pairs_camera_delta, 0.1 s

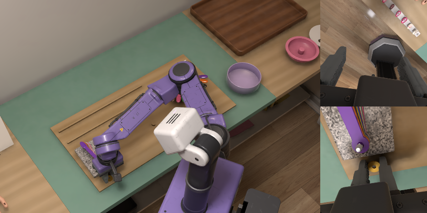R -178 243 1853, -4 60 80, 81 -44 38, 22. L -451 353 1375, -4 60 80, 37 -73 57, 94. Base. Camera 1655, 4 -60 -80

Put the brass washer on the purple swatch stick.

R: position x=+0 y=-8 z=-10 grip=-22 | L: position x=+0 y=+0 z=+0 | base forward=+0 left=+0 turn_left=+0.0
